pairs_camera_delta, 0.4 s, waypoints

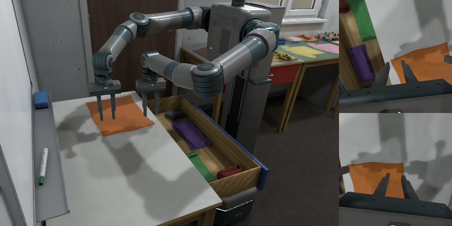R -282 17 1192, -3 88 47, -95 12 -30, 42. L -90 -1 1252, -4 88 47, -95 12 -30, 42. Base. Camera 1469, 5 -87 -49

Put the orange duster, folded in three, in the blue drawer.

R: position x=+8 y=+27 z=-25 rotation rx=+1.7 ry=-6.7 rz=-2.7 | L: position x=-2 y=+5 z=+6 rotation rx=+2.1 ry=-6.4 rz=-2.8 | base forward=+0 left=+0 turn_left=+0.0
